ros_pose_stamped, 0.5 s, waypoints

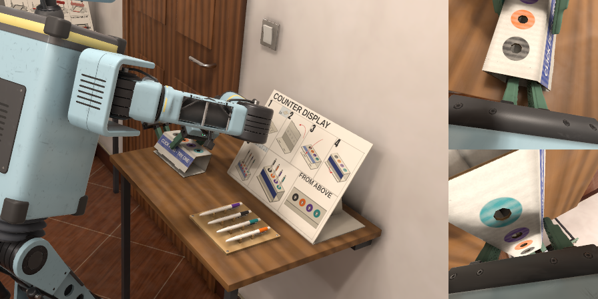R 486 -153 46, -1 62 -78, -85 41 34, 69. L 514 -72 18, -28 -61 -74, -91 42 -1, 16. Base. Camera -890 -1028 849, 79 42 -44, 50 -86 8
right_pose: {position: {x: 0.4863, y: -0.1528, z: 0.0462}, orientation: {x: -0.460, y: 0.825, z: 0.291, w: 0.153}}
right_gripper: {position: 0.0693}
left_pose: {position: {x: 0.5135, y: -0.0724, z: 0.0180}, orientation: {x: 0.501, y: -0.787, z: 0.197, w: 0.301}}
left_gripper: {position: 0.0159}
base: {forward: 0.0000, left: 0.0000, turn_left: 0.000}

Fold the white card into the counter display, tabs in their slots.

right_pose: {position: {x: 0.4890, y: -0.1543, z: 0.0438}, orientation: {x: -0.461, y: 0.826, z: 0.287, w: 0.152}}
right_gripper: {position: 0.0673}
left_pose: {position: {x: 0.5132, y: -0.0715, z: 0.0031}, orientation: {x: 0.506, y: -0.788, z: 0.192, w: 0.294}}
base: {forward: -0.0001, left: -0.0001, turn_left: 0.000}
